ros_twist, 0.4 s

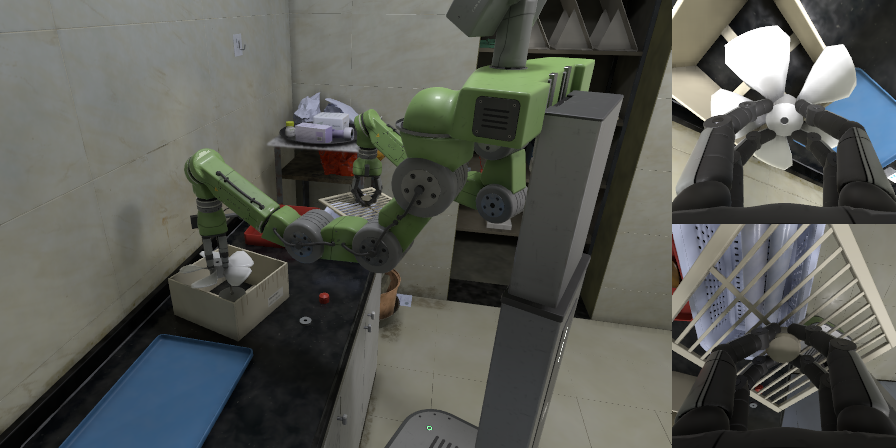R 506 -273 196, 0 0 -100, -87 -50 0, 6, tips 20 -10 145, 18 12 145, -18 8 145, -18 -10 145. L 615 274 183, -1 0 -100, -82 57 1, 23, tips 19 19 146, 18 -20 146, -18 -17 145, -18 17 145. Base. Camera -237 934 788, 53 -73 -43, -81 -58 0

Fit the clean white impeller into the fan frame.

right_twist: {linear: {x: 0.000, y: -0.001, z: 0.000}, angular: {x: 0.00, y: 0.00, z: 0.00}}
right_gripper: {position: 0.000}
right_thumb: {thumb_x: 0.000, thumb_y: 0.000, thumb_z: 0.000}
right_index: {index_x: 0.000, index_y: 0.000, index_z: 0.000}
right_middle: {middle_x: 0.000, middle_y: 0.000, middle_z: 0.000}
right_ring: {ring_x: 0.000, ring_y: 0.000, ring_z: 0.000}
left_twist: {linear: {x: 0.053, y: -0.126, z: -0.002}, angular: {x: 0.00, y: 0.00, z: 0.00}}
left_gripper: {position: 0.008}
left_thumb: {thumb_x: 0.000, thumb_y: 0.000, thumb_z: 0.000}
left_index: {index_x: 0.000, index_y: 0.000, index_z: 0.000}
left_middle: {middle_x: 0.000, middle_y: 0.000, middle_z: 0.000}
left_ring: {ring_x: 0.000, ring_y: 0.000, ring_z: 0.000}
cmd_vel: {linear: {x: 0.000, y: 0.000}, angular: {z: 0.000}}
